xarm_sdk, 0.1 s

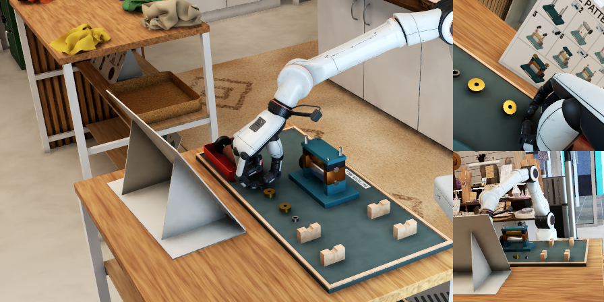R 724 68 16, 0 1 -100, 95 30 0, 0, tips 24 50 155, 26 80 157, 9 61 94, -14 58 84, -31 58 76. Camera 970 1722 994, -9 -88 -46, -99 14 -8
arm.set_servo_cartesian([724.1, 67.9, 15.5, 179.9, -0.3, 107.4])
arm.set_gripper_position(0)
arm.move_thumb(24.4, 50.0, 154.8)
arm.move_index(26.3, 79.7, 156.9)
arm.move_middle(9.5, 61.3, 93.6)
arm.move_ring(-13.9, 57.7, 83.8)
arm.move_little(-30.7, 58.5, 76.0)

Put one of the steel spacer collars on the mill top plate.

arm.set_servo_cartesian([723.8, 68.6, 34.8, 179.9, -0.3, 107.4])
arm.set_gripper_position(3)
arm.move_thumb(25.3, 54.8, 153.0)
arm.move_index(26.8, 76.4, 154.9)
arm.move_middle(9.5, 62.2, 91.9)
arm.move_ring(-13.9, 58.6, 81.8)
arm.move_little(-30.6, 58.2, 73.8)
